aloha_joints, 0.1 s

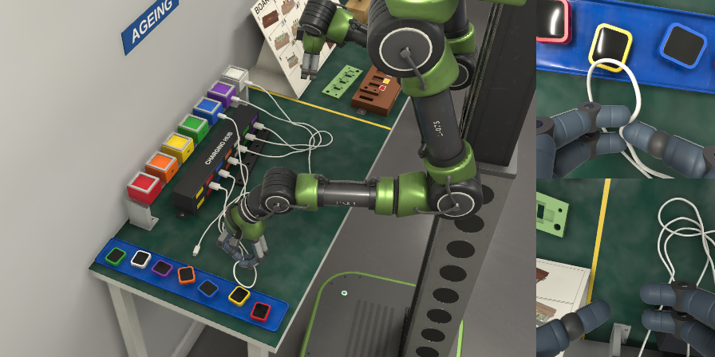R joints 0 -22 131 -39 -95 -105, 337 -288 157, 8 1 -100, -15 99 0, 23, tips 0 -21 129, 12 19 130, -12 19 130. L joints 9 -28 115 1 -45 161, 350 290 46, 2 21 -98, 99 -10 0, 0, tips 0 6 129, 12 -5 131, -12 -5 131. Torso joints 777. Base. Camera 36 1174 1292, 19 -67 -72, -96 -27 0
[0.153, -0.489, 2.007, 0.010, -0.794, 2.805, 0.00, 0.000, 0.006, 0.129, 0.012, -0.005, 0.131, -0.012, -0.005, 0.131, 0.001, -0.392, 2.282, -0.677, -1.660, -1.839, 0.18, 0.000, -0.021, 0.129, 0.012, 0.019, 0.130, -0.012, 0.019, 0.130, 0.777, 0.000, 0.000, 0.000]

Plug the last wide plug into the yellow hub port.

[0.130, -0.540, 2.014, -0.019, -0.748, 2.828, 0.00, 0.000, 0.001, 0.126, 0.012, -0.001, 0.129, -0.012, 0.000, 0.128, 0.002, -0.392, 2.283, -0.677, -1.660, -1.839, 0.18, 0.000, -0.021, 0.129, 0.012, 0.019, 0.130, -0.012, 0.019, 0.130, 0.777, 0.000, 0.000, 0.000]
